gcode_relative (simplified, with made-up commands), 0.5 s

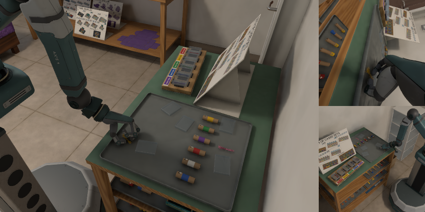R 146 -473 4, -38 -48 -79, 78 -62 0, 5, tips 18 33 105, 18 62 107, 6 43 67. Base. Camera -308 -801 694, 67 31 -68, 42 -91 0

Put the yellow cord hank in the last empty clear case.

G91 G1 X-7.2 Y1.3 Z-0.2 A4.2 B-3.7 C-5.4 S9.6
M100 (thumb) -0.1 -1.2 0.7
M100 (middle) 0.0 -0.2 4.5
